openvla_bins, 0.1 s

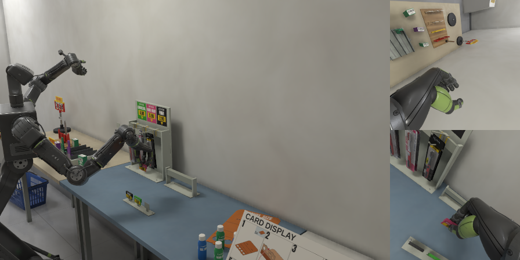R -268 173 1927, -1 95 30, 70 -21 68, 3, tips 15 36 125, 21 53 126, 4 54 125, -12 53 122, -28 49 109. L -747 -434 2501, 32 -38 87, 47 -73 -50, 28, tips 15 -25 124, 21 -68 125, 4 -68 125, -13 -69 121, -27 -70 110. Base. Camera 863, -1 -97 -26

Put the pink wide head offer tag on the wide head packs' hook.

121 112 141 128 126 128 0 128 128 128 128 128 128 128 128 128 128 128 128 128 128 128 128 128 128 128 128 128 75 128 128 128 128 128 128 128 128 128 128 128 128 128 128 128 128 128 128
